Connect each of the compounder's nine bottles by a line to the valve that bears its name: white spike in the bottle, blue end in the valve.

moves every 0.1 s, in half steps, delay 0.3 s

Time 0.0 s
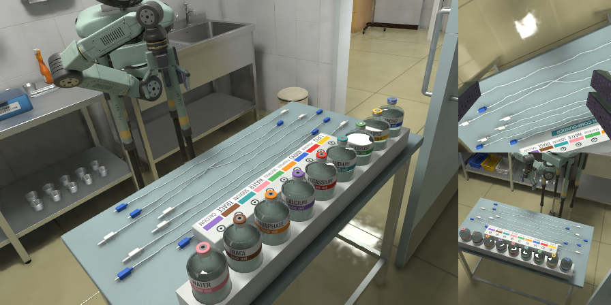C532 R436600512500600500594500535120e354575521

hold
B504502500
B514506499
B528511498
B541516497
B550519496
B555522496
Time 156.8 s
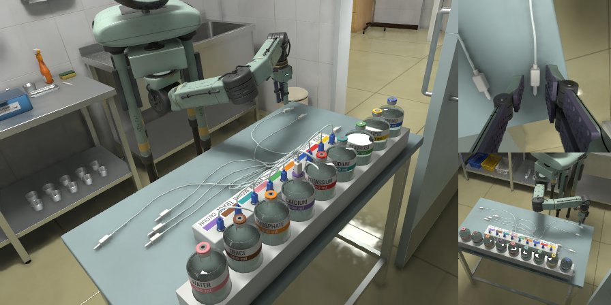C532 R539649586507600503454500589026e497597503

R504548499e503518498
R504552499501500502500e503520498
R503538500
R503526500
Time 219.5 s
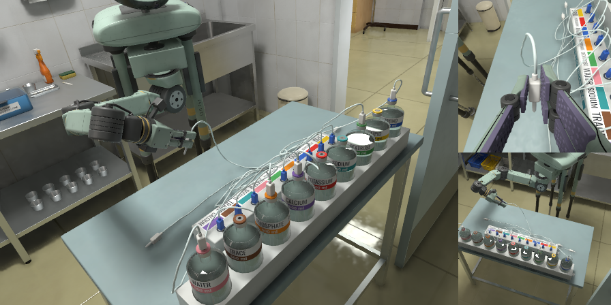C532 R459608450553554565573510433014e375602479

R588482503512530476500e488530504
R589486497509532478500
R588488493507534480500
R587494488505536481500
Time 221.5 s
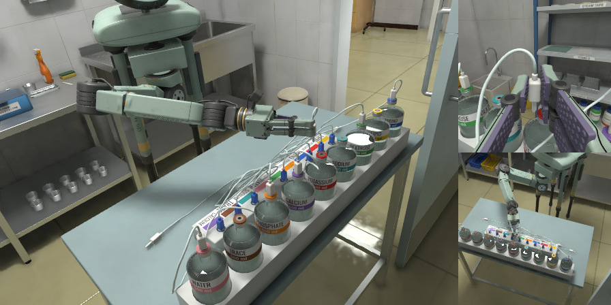C532 R537602436593503463463502407014e394582476

R504506495502516506500e525482503
R499506498
hold
R500500500498502501500
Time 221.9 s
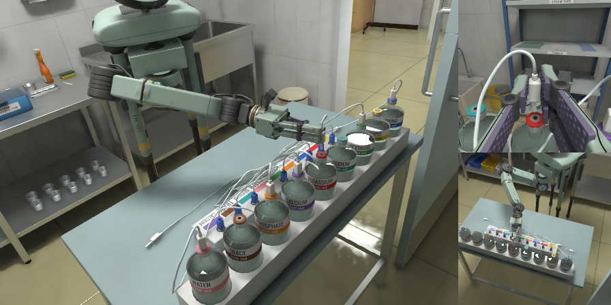C532 R541604431582507444443500418014e405575476

hold
R501500502500500500500
hold
R500504497
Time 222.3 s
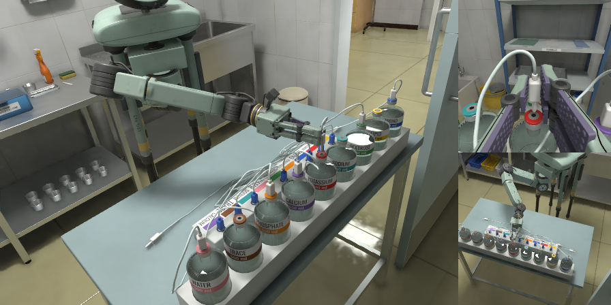C532 R541605431580508440440500420014e406573477

R502508499e498514491
R503510500501500502500e496522488
R501512502e495526486
R500512500e495526486
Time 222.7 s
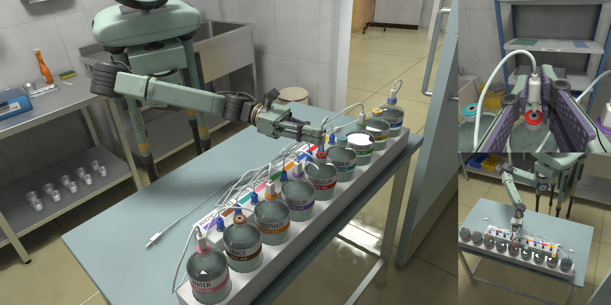C532 R541605431580508440440500420014e406573476

R500510500e493526488
R500510500e494526489
R500510500e494526489
R500512500e496526488
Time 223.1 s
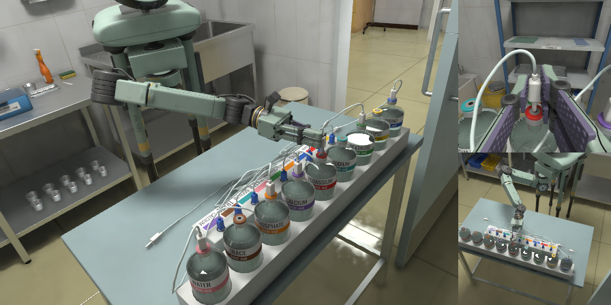C532 R542608431580509440440500420014e405580473

R500516500e496528488
R500516500e497528490
R500514500e495526491
R500516500e497522492
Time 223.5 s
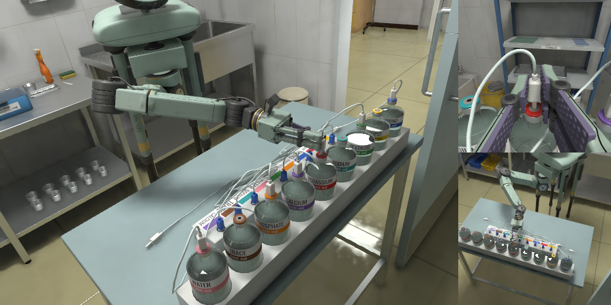C532 R541609431580509440440500420014e405584471

R500518500e499514496
R500522500e500508497
R502524499
R500522500
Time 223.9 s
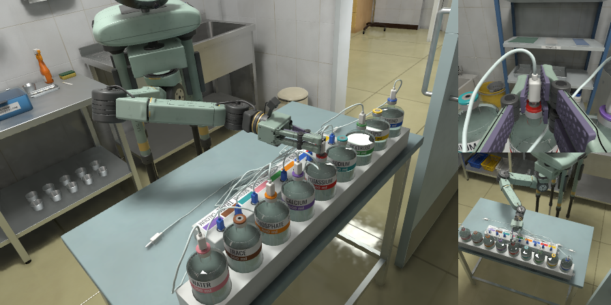C532 R541611431580508440440500420014e404589469

R502524499
R502528499
R502532499
R502538499
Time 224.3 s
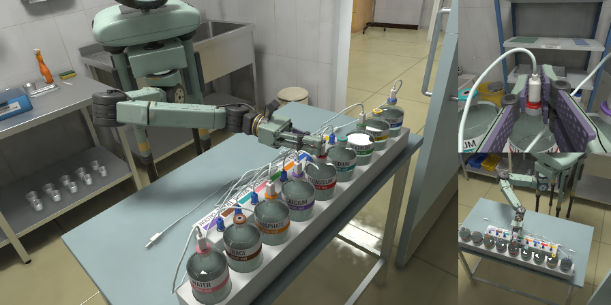C532 R541612431580507440440499420014e404591469

R502542499
R502504496501500502500
hold
hold
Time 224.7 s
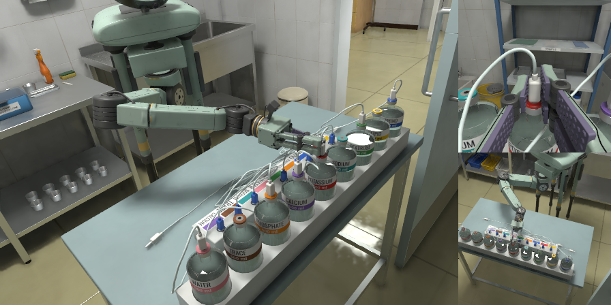C532 R541612431580505440440499420014e404593468

hold
hold
R502504499
hold
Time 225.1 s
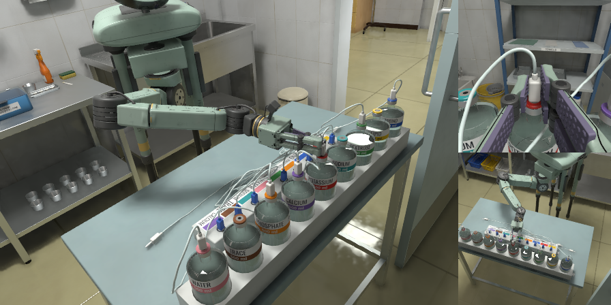C532 R542612431580505440440499420014e404593468

R502500499
R502496499
hold
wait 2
R500498500499500498512
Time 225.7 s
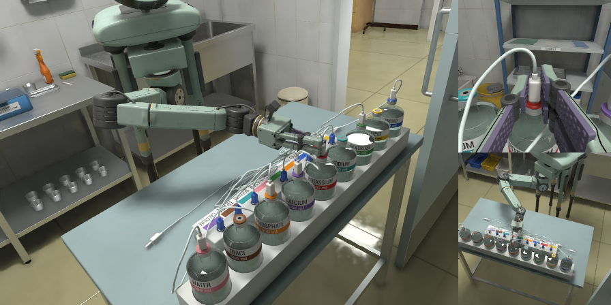C532 R542612431580506440440499420014e404592468

hold
hold
hold
hold
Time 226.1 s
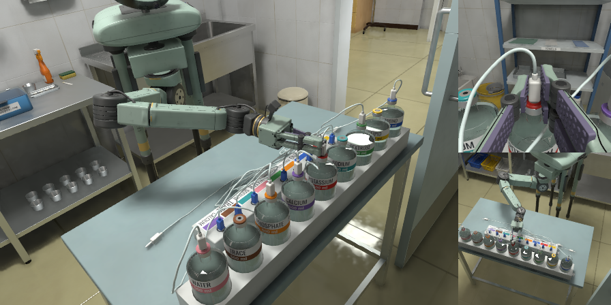C532 R542612431580506440440499420016e404592468

hold
R495500504
R486500511
R475500517498498501500
R471500518495490504500
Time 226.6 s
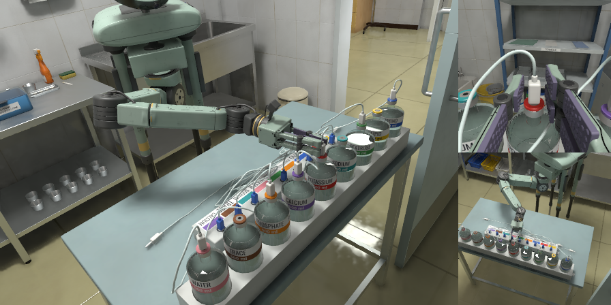C532 R542612431580505440440499420026e404592468

R465500514492482506500
R451504512487476510500
R439508512484472515500
R429512509483470518500
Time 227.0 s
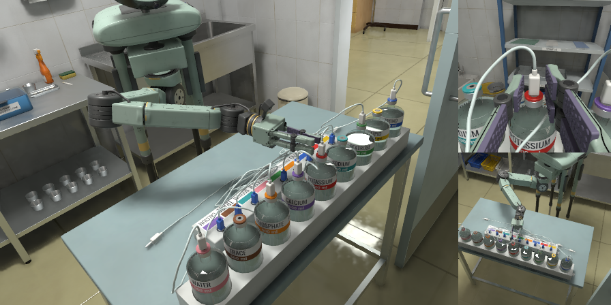C532 R537612434581506442442497418026e399592470

R425514510483470521500
R418516508483470521500
R416516506484472522500
R412516504486474524500
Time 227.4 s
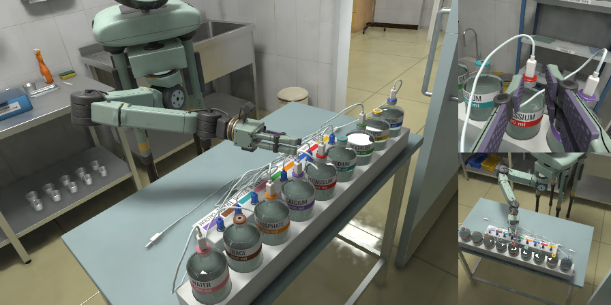C532 R525613436590509458459483410026e382592477

R408516505487474525500
R401518503488474527500
R402518500489476529500
R400518499490476530500e473474546
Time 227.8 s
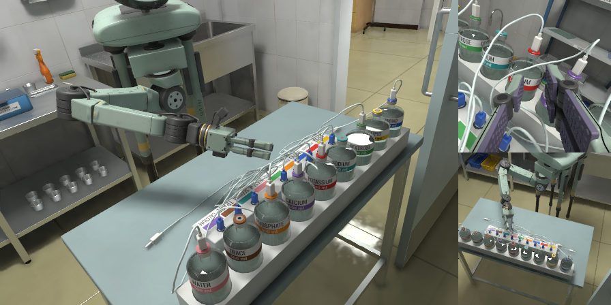C532 R508617438595520475482467407026e367591488

R403518499490478530500
R402520497490478533500e482488532
R405520495492480532500e482510519
R407522488493482533500e486514511
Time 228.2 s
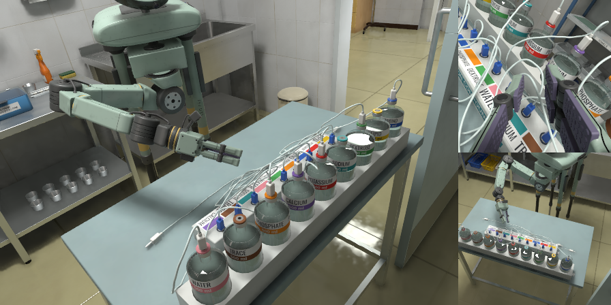C532 R487620438592537489506458409026e358588499

R411522486492484536500e492512503
R417522484492484536500e499504498
R423524481492486536500e505498494
R431524480494488538500e510498487
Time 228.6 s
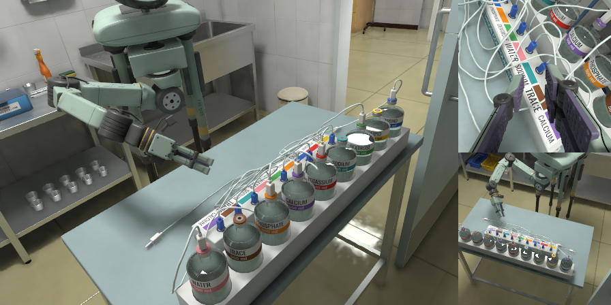C532 R466625437582557498529456415026e354588505

R437524478494488538500e515498481
R445526474492488536500e519498475
R452526471492490536500e521498471
R461528469492490536500e524500466
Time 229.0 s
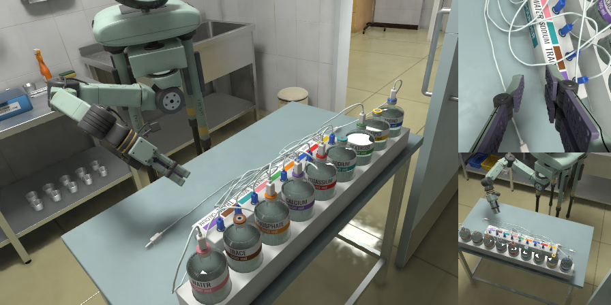C532 R449630434564576502548462421026e354589504

R469530466492490539500e529502462
R475532464492490539500e536494462
R482532463491490537500e538498461
R489532463491488537500e539500459
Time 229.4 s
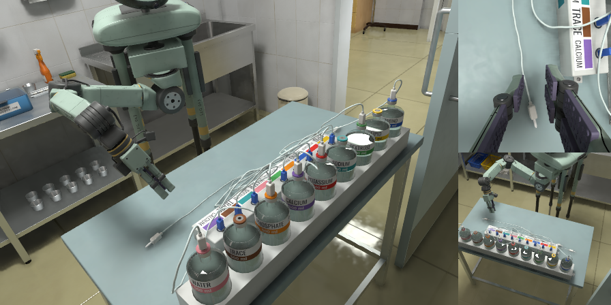C532 R438635428542591502563472427026e358589499

R494534466491490535500
R500532470493490530500
R500528477494492525500e532502473
R503522485495494519500e520516477
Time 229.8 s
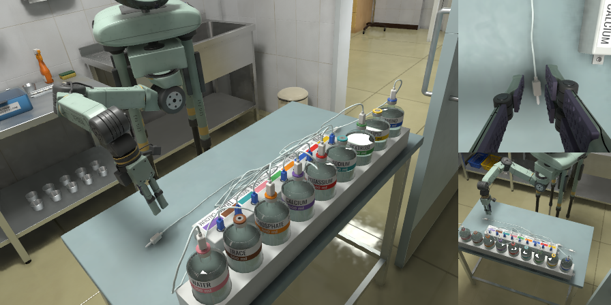C532 R433643420513599498575489435026e368589489

R502516493497496512500e511518484
R502508496
hold
hold
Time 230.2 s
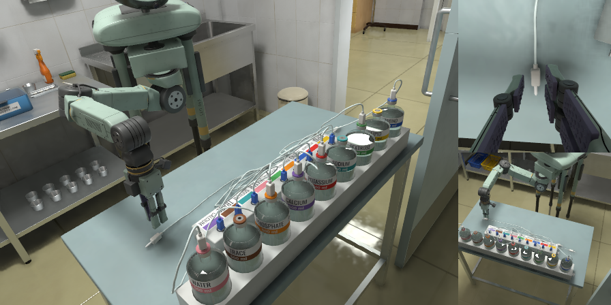C532 R433648416498600495579499439026e372590484

hold
R500524500498498501500
R499548498
R498552497
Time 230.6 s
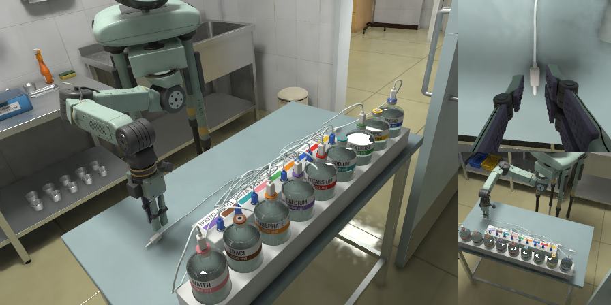C532 R433649415496600495580500439026e373591483

R499542498499500498500
R500526500
R499516498
hold
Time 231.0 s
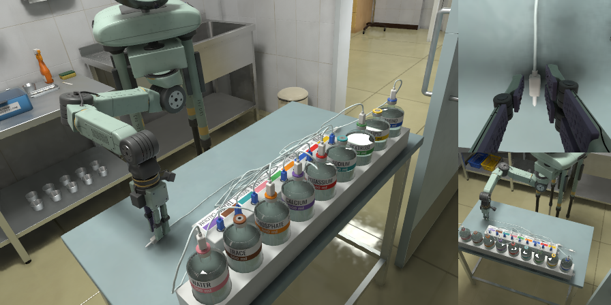C532 R433658415495600494580500440026e372594483

hold
R500500500500500500474
hold
hold
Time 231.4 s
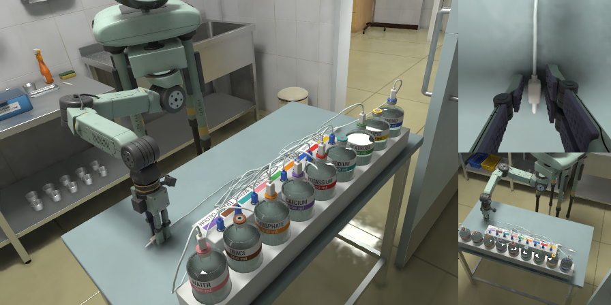C532 R433661414496600493580500440026e372596482

hold
hold
hold
hold
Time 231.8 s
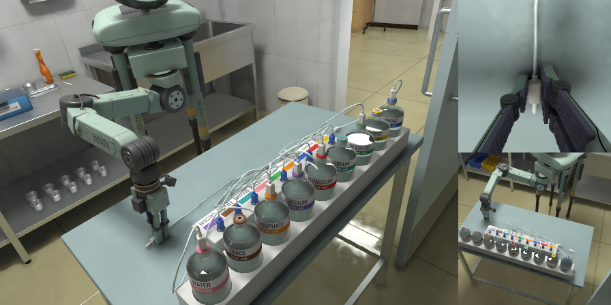C532 R433661414496600493580500440014e372596482

hold
R500476507505498494500
R503452518509496485500
R508430537513492477500
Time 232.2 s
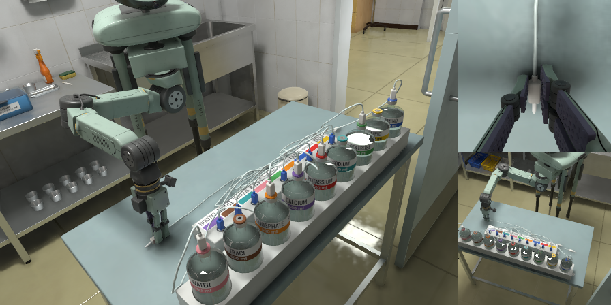C532 R433661414496600493580500440014e372596482

R516420556515490471500
R519420571516488468500
R525424582517488467500
R532432587517490467500
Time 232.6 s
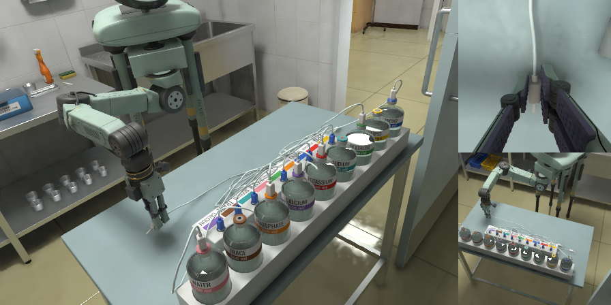C532 R435648422511599501582492444014e367595487

R537436588518490468500
R543440588520492467500
R548442589522494466500
R555446584522494466500e483528511
